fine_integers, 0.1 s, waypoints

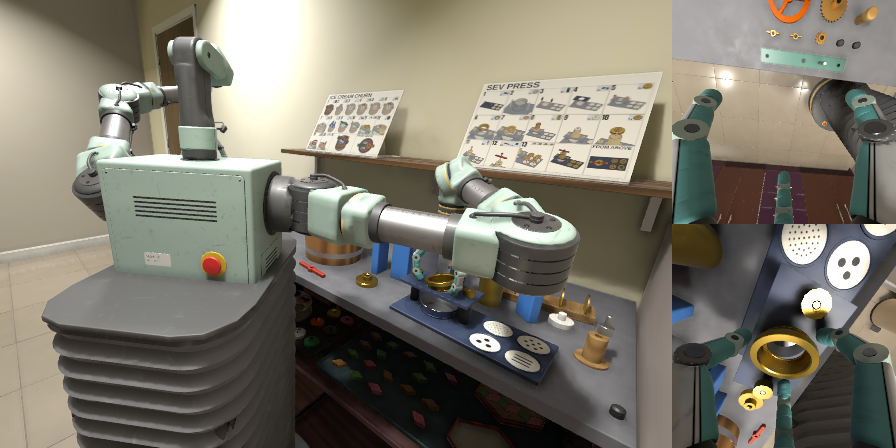R 141 -509 895, 2 -1 -100, -72 69 -2, 82, tips 0 -49 147, 43 24 147, -43 24 147. L 559 291 1095, 0 0 -100, 0 -100 0, 142, tips 0 82 147, 71 -41 147, -71 -41 147. Base. Camera -539 -323 1213, 95 10 -28, 11 -99 4
14105,-50913,89487,-12305,28791,-223,8217,0,-4924,14709,4250,2423,14681,-4255,2448,14718,55932,29144,109511,-31408,1,29,14210,0,8200,14657,7107,-4109,14653,-7107,-4104,14654,0,0,0

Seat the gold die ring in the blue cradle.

14056,-50901,89660,-12306,28793,-223,8676,0,-5075,14733,4445,2544,14674,-4397,2505,14738,55972,29125,109499,-31416,3,29,14210,0,8202,14656,7107,-4109,14652,-7109,-4105,14653,11,-10,-2
